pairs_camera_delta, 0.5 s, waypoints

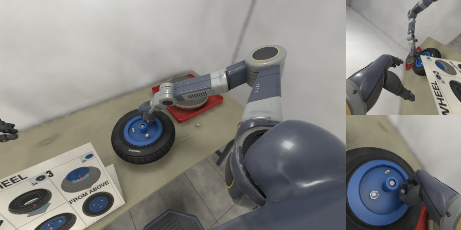R -123 31 674, 0 67 74, -86 -38 34, 3, tips 11 34 124, 16 60 125, 7 44 65, -10 41 58, -21 39 53. L -449 88 339, 25 24 94, -74 67 3, 96, tips 15 12 123, 21 -105 125, 4 -106 125, -13 -107 122, -29 -105 102. Base. Camera 1453, 0 -67 -74

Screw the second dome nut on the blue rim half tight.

R: position x=+1 y=-1 z=+1 rotation rx=+0.0 ry=+0.5 rz=+0.4 grip=-3 thumb thumb_x=+11 thumb_y=+18 thumb_z=-6 index index_x=+2 index_y=-16 index_z=-6 middle middle_x=+0 middle_y=+1 middle_z=-2 ring ring_x=-1 ring_y=+3 ring_z=-2 little little_x=+0 little_y=+1 little_z=-1 | L: position x=+1 y=-1 z=+0 rotation rx=-0.1 ry=-0.1 rz=+0.1 thumb thumb_x=+0 thumb_y=+0 thumb_z=+0 index index_x=+0 index_y=-1 index_z=+0 ring ring_x=+0 ring_y=+1 ring_z=+0 little little_x=+0 little_y=-1 little_z=+0 | base forward=+0 left=+0 turn_left=+0.0
